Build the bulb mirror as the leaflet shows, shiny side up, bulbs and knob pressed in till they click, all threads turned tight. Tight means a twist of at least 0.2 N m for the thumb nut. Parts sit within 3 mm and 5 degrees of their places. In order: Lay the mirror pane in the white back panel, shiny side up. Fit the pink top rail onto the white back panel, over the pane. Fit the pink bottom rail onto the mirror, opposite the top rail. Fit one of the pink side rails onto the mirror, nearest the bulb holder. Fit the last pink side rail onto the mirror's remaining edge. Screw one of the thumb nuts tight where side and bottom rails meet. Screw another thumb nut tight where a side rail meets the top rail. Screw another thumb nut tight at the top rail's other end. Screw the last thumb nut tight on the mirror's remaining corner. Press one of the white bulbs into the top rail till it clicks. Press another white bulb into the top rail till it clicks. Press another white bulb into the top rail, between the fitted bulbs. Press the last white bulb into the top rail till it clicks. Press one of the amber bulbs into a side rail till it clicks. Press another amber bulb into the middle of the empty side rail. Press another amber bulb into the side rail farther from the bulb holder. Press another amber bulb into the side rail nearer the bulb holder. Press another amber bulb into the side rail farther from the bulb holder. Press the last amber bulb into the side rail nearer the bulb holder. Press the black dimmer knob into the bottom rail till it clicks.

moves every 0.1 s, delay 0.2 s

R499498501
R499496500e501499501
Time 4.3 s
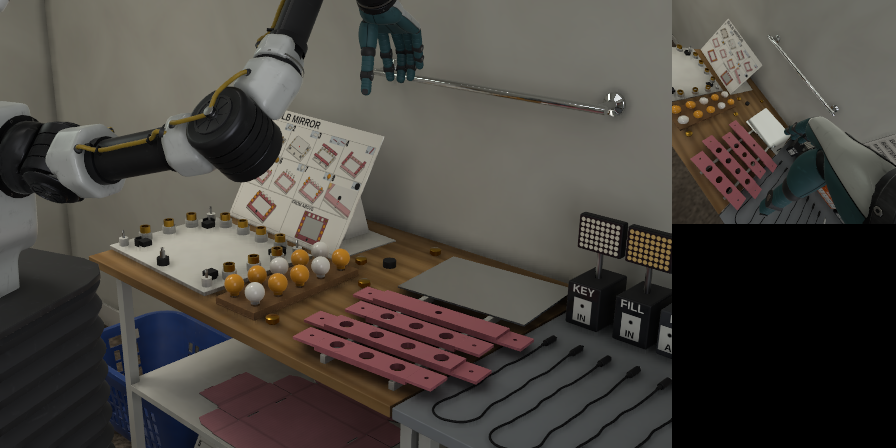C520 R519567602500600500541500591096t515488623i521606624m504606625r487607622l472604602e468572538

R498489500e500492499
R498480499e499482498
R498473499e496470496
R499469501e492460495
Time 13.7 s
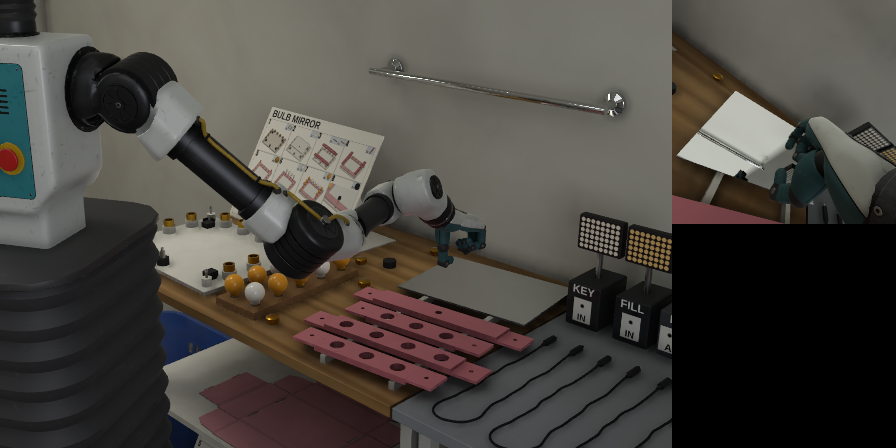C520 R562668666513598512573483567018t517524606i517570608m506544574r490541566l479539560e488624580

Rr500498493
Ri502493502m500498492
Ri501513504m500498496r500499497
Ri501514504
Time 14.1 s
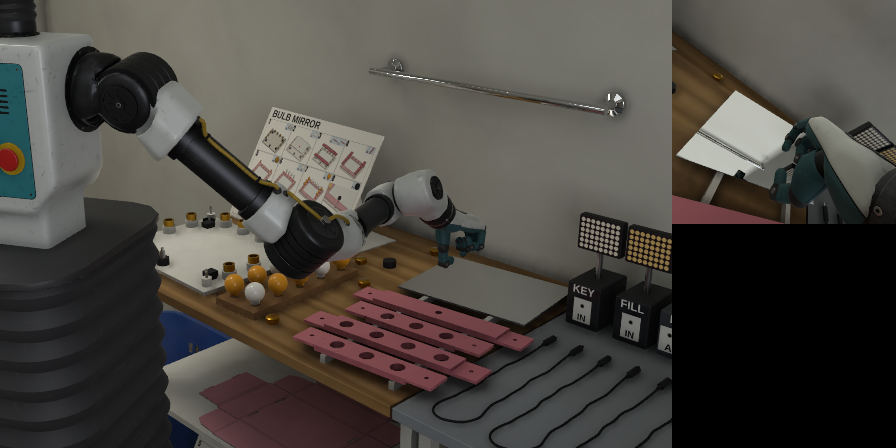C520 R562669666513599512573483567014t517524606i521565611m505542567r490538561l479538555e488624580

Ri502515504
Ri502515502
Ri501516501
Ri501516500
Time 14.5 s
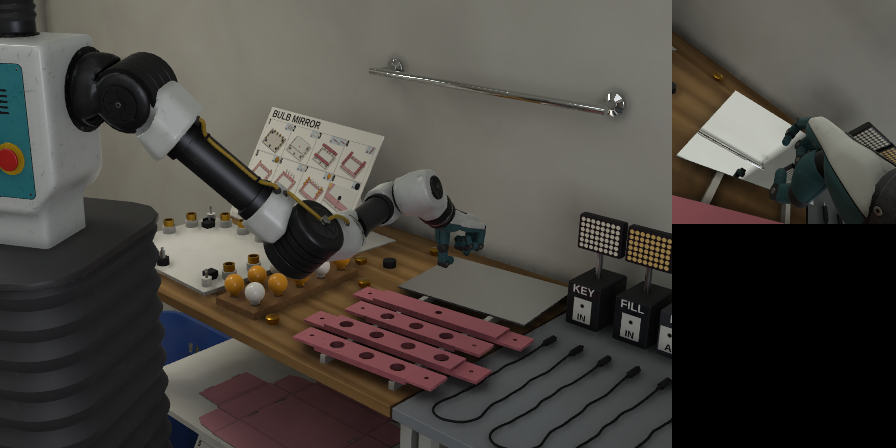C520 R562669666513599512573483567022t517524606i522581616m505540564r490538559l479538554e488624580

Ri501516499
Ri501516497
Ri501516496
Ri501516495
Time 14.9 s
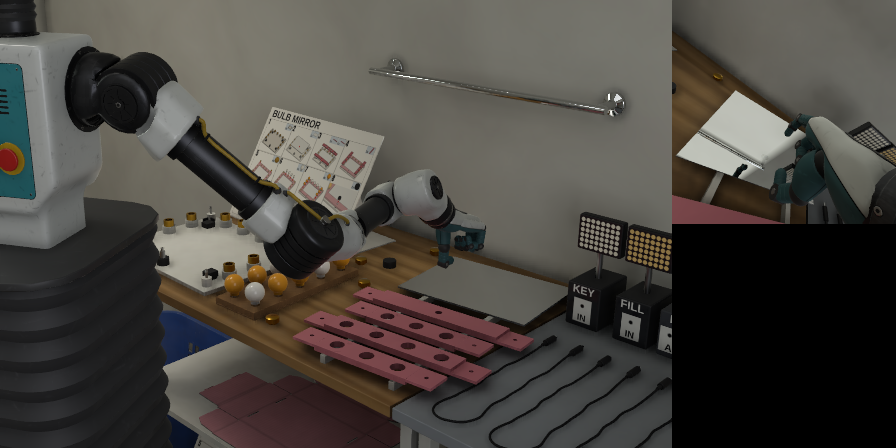C520 R562669666513599512573483567031t517523606i523599616m505540564r490538559l479538554e488624580

R499505500i501513496
R500518499i501509497
R500528499i500507498
R500529499i500506499
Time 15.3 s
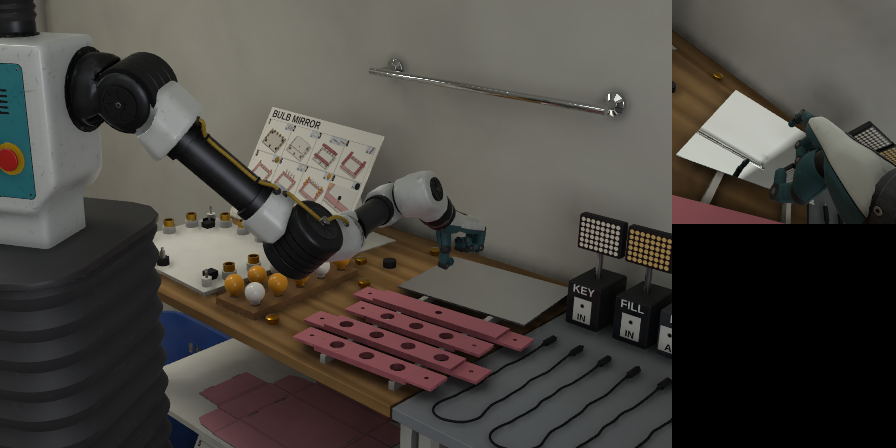C520 R562670666513599512573483567040t517524606i525618610m505540564r490538559l479538554e488624581

R499522500i500505499
R499510500i501505498
Ri501505498
Ri500505498
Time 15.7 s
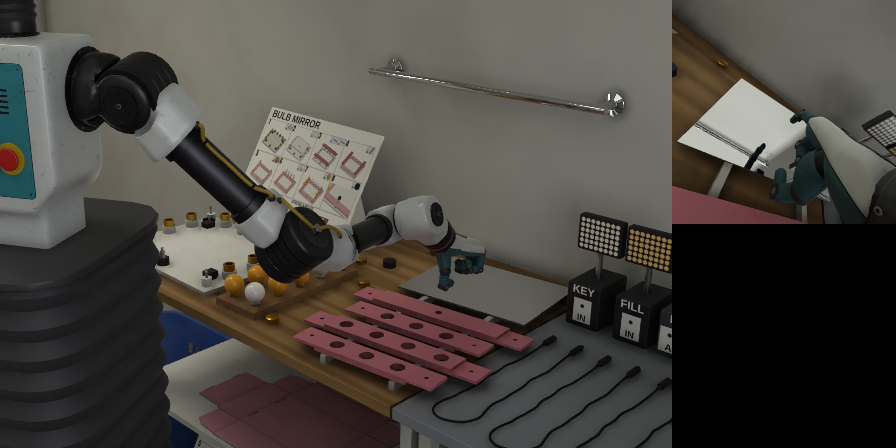C520 R562681666513599511573483567044t517524606i525626608m505540564r490538559l479538554e484628585

Ri500504498
Ri500504498
Ri500504498
Ri500504498
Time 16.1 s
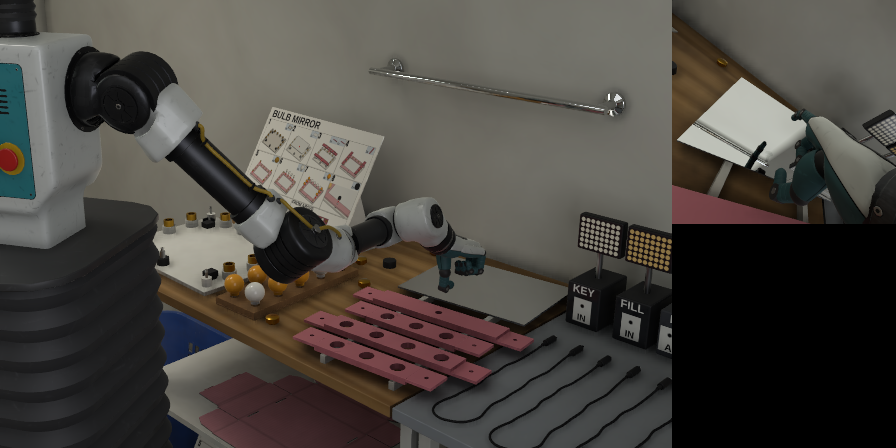C520 R562681666513599512573483567047t517524606i525631606m505540564r490538559l479538554e484628585

Ri500504498
Ri501504497
Ri501504496
Ri501504497
hold
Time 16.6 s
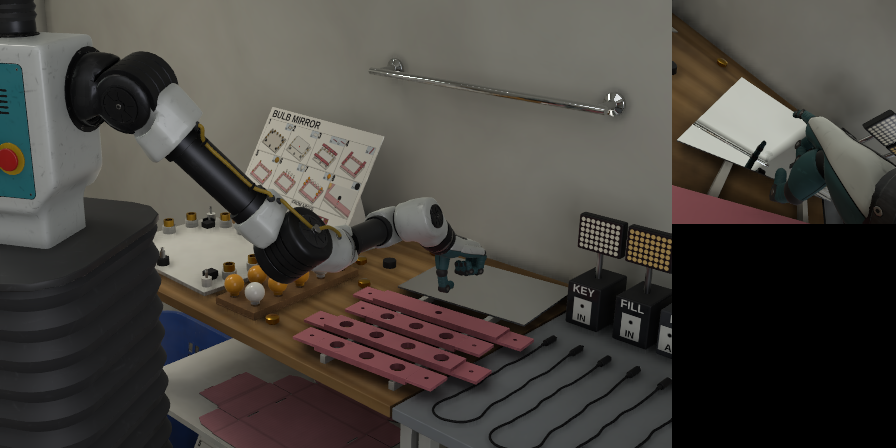C520 R562681666513599511573483567050t517524606i526638603m505540564r490538559l479538554e484628585

R499505500
R499518498
R499527498i500500499
R500526498
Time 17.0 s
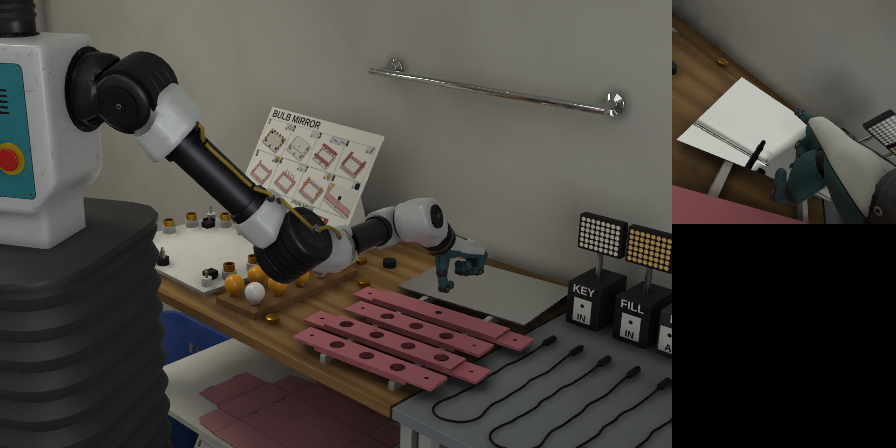C520 R562682666513598512573483567052t517524606i527642599m505540564r490538559l479538554e484628586

R500519500i500502498
R501513501i500504496
R502507504
R504502506i500501499
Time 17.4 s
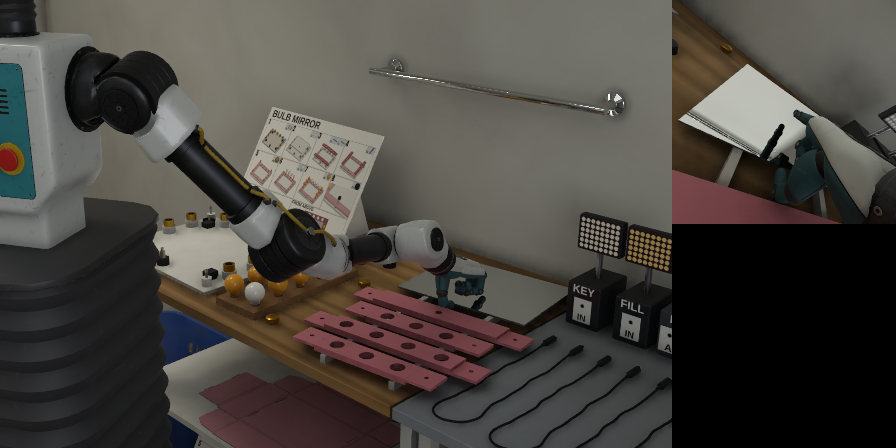C520 R563693665513599511573483567051t517524606i526640601m505540564r490538559l479538554e481630591

R506499508i500498502
R506498508
R505497508
R505495508501500499500
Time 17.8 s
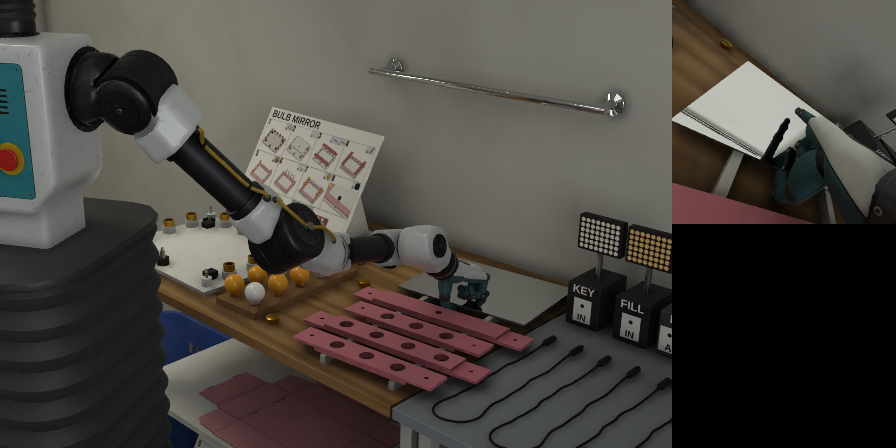C520 R565695668513599512573483567053t517523606i526642599m505540564r490538559l479538554e481628599

R503492505502500498500
R500488500503501496500
R495487494503501496500
R491488491502500497500
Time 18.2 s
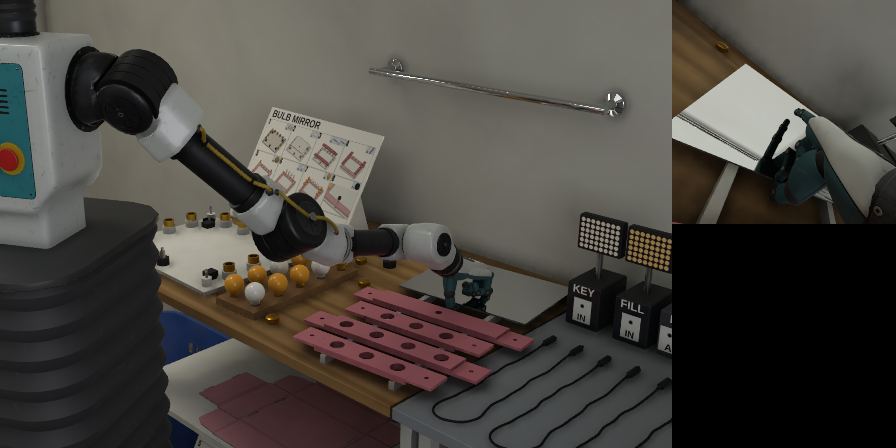C520 R567694671513598513572482566053t517523606i526641600m505540564r490538559l479538554e481627602

R490487489501500497500
R491484490501500496500
R493481492502500495500
R495479496504499494500
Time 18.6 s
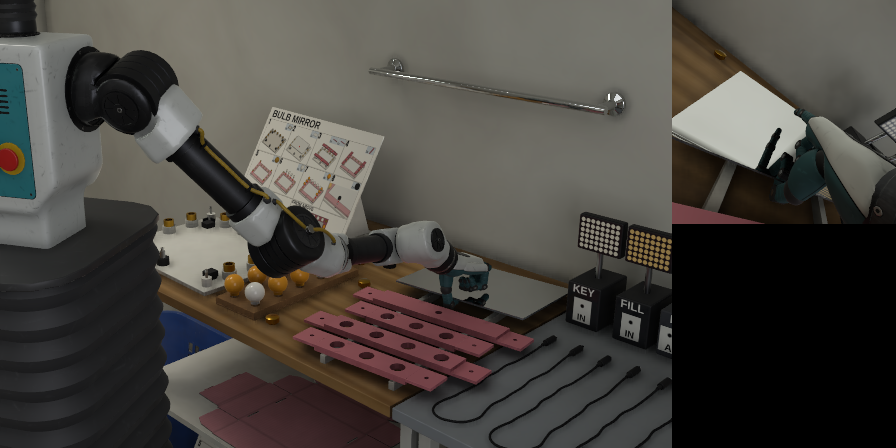C520 R565689667519597515572476565052t517523607i526641600m505540564r490538559l479538554e480631589

R497477499504499494500
R499476502505499493500
R500480503504499494500
R499489501
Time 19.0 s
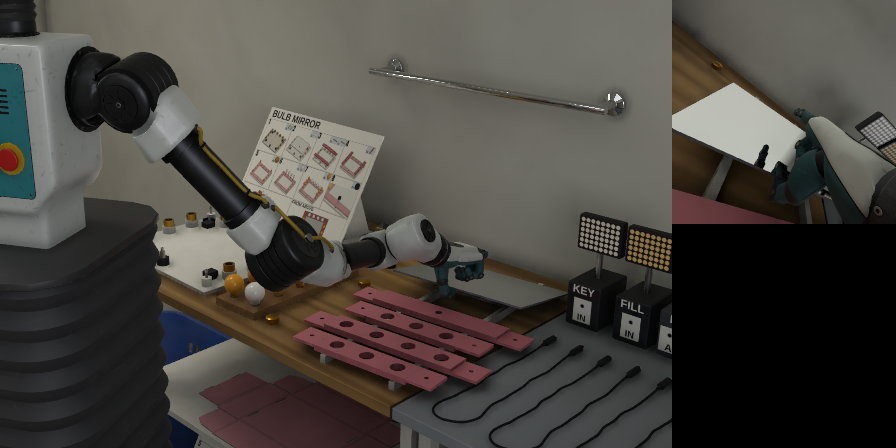C520 R564683666526595519569468565052t517523607i526641600m505540564r490538559l479538554e481631583

hold
hold
hold
Ri498492508
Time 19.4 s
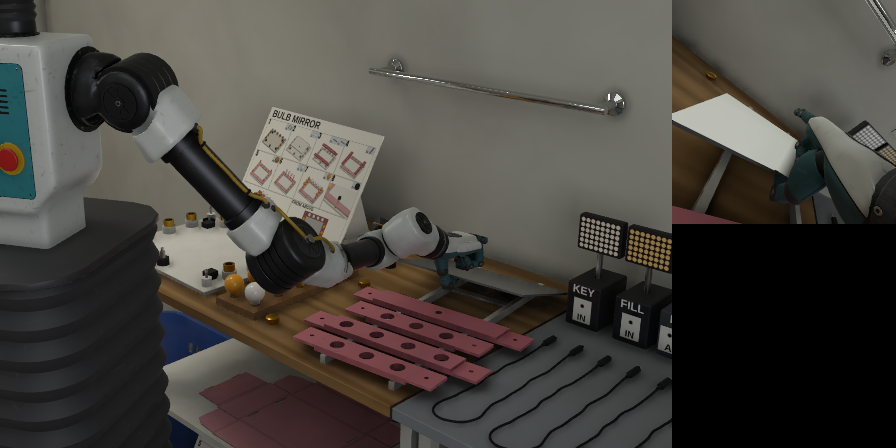C520 R564678667530592523567462564052t517523607i526641600m505540564r490538559l479538554e481631580

Ri497495506
Ri497486512
Ri498485511
Ri501485511
Ri501484509
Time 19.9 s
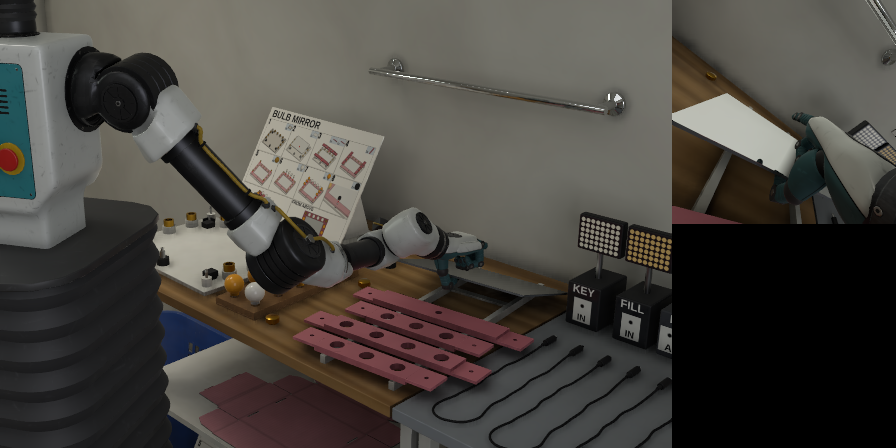C520 R564678667530592523567462564047t517523607i524631609m505540564r490538559l479538554e481631580

Ri500483508
Ri499483507
Ri499482505
Ri499482504
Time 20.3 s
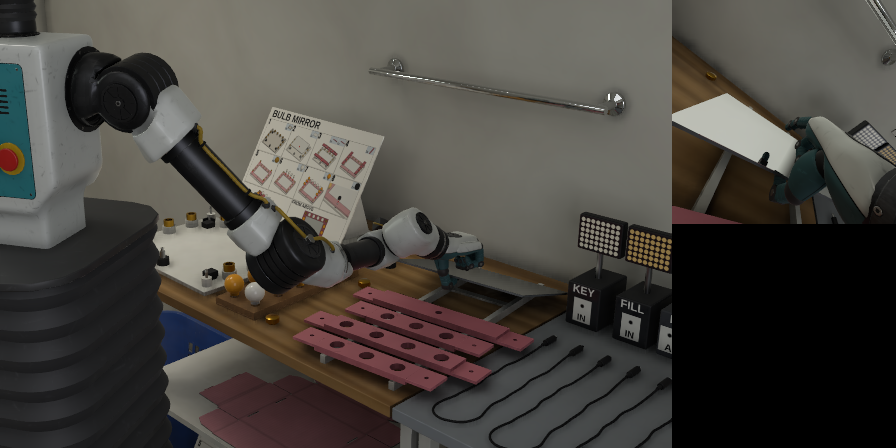C520 R564678667530592523567462564037t517523607i524610622m505540564r490538559l479538554e481631580

Ri499482503
Ri499482501
R499498500i499482500
R500494501501500499500i499483499
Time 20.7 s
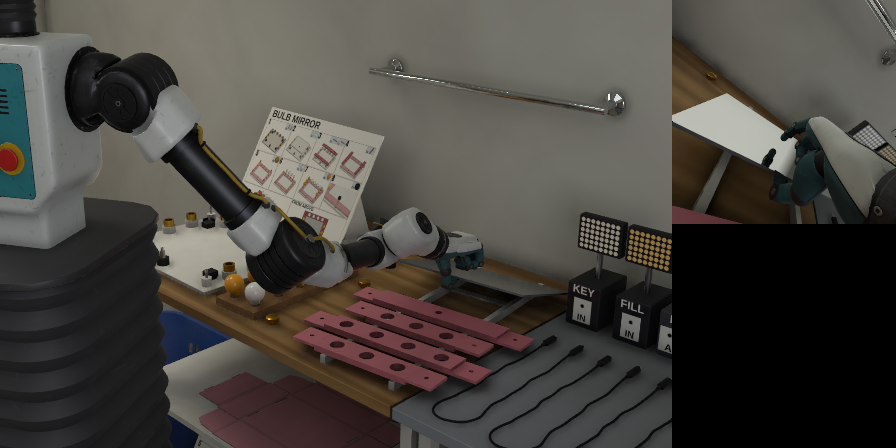C520 R564678667530592523567462564026t517523607i522588627m505540564r490538559l479538554e481631580

R502486503502500497500i499485499
R503480505502499495500
R503478506502499494500
R503480506503499494500
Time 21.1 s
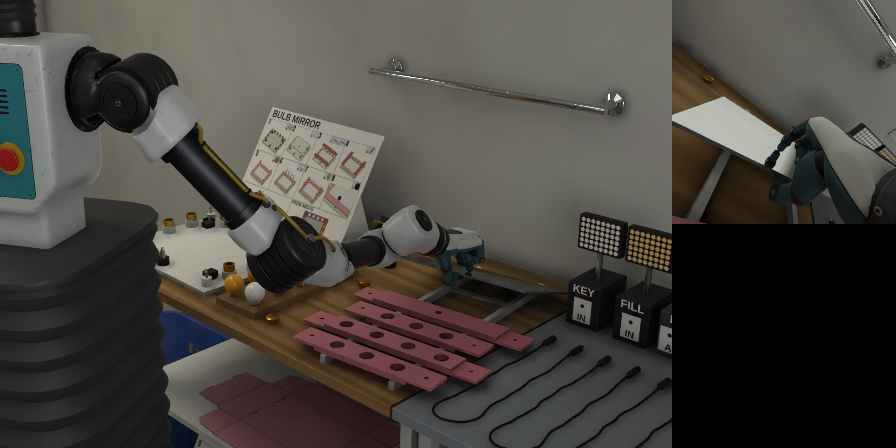C520 R565675668533591525566459563016t517523607i521567626m505540564r490538559l479538554e481630580

R503481505503499495500
R503482505503499496500
R504482506503499496500
R504483506503500496500
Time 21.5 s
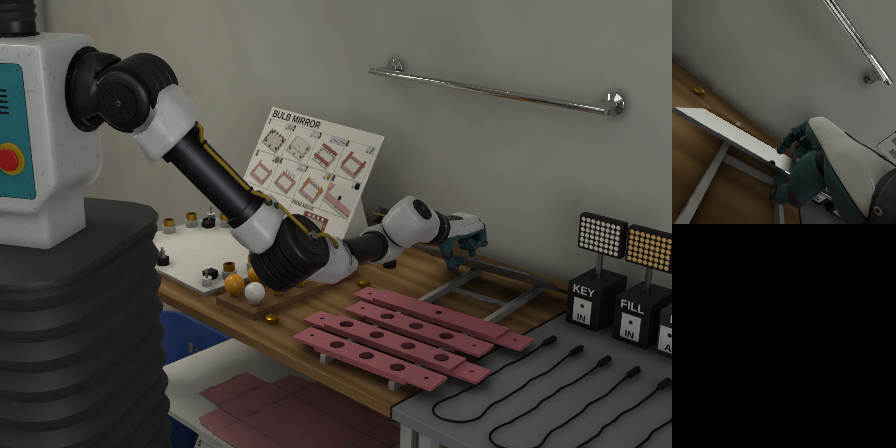C520 R567668671539588528561452563014t517523607i521564626m505540564r490538559l479538554e482629580

R503485506503500496500
R503486505503501497500
R504486505503501497500
R503488504
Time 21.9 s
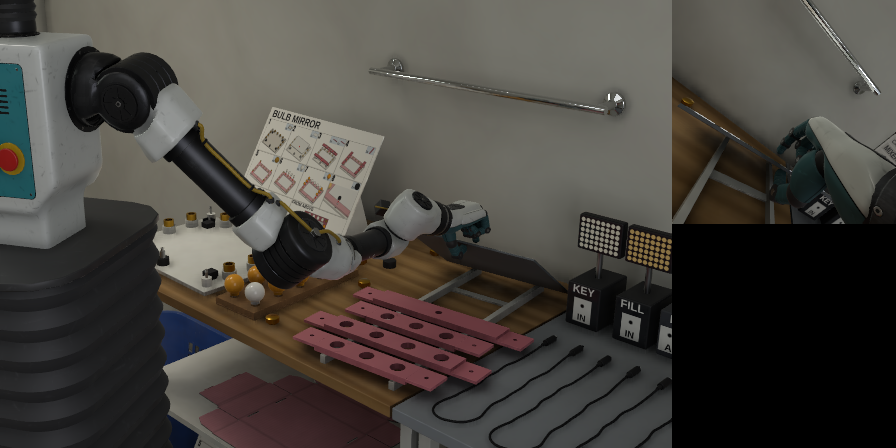C520 R569662673543584532559447561014t517523607i521564626m505540564r490538559l479538554e484628581

R500493502501500498500
hold
hold
R499498500
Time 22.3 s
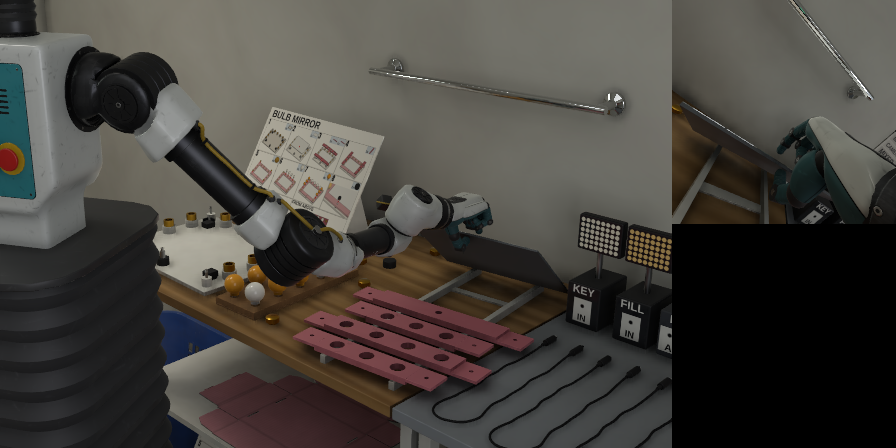C520 R570659675546582534557443559014t517523607i521564626m505540564r490538559l479538554e484628582

Ri498512498m501503511r500503507l500501505
Ri494521492
hold
Ri496510492
Ri499500492m500501500
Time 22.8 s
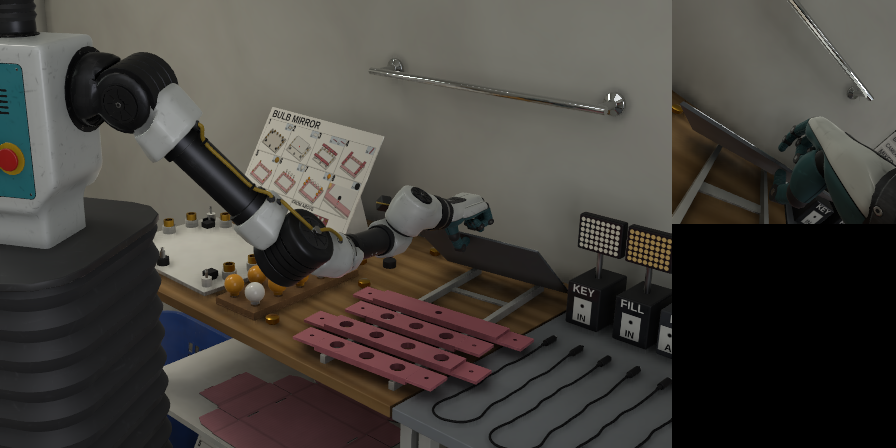C520 R570659675546582534557443559020t517523607i519574623m506542572r490540564l479538558e484628582

Ri500496493
Rt500500499i501496493
Rt500499500i501496495
Rt499496500i500496497
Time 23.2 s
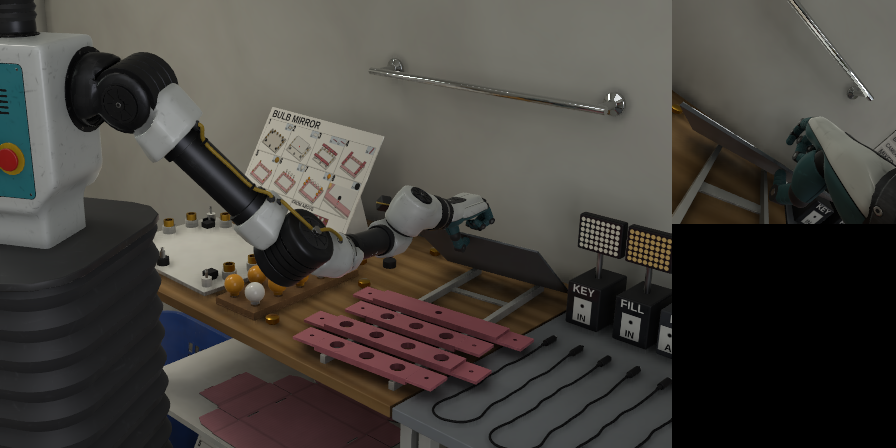C520 R570659675546582534557443559025t517522607i515581612m506543574r490541566l479539559e484628582

Ri500496499
Ri500495500
Ri501495500
Ri500495500
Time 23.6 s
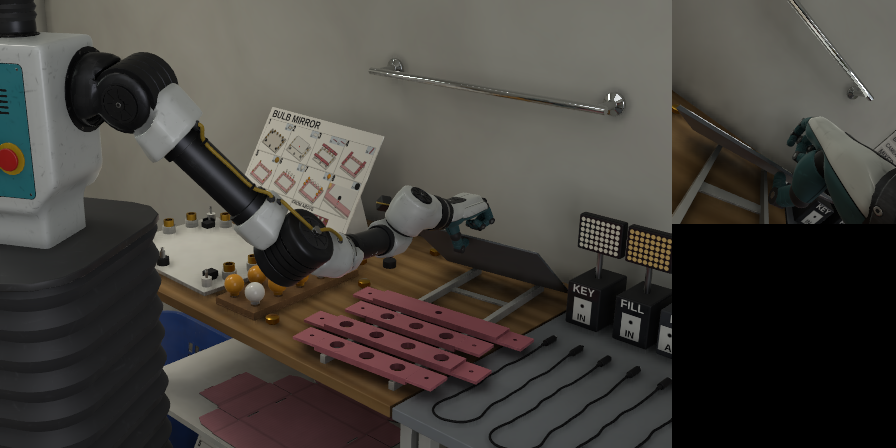C520 R570659675546582534557443559026t516518607i516576608m506544574r490541566l479539559e484628582

Ri500495500
Ri500495500
Ri500495500
Ri500495500
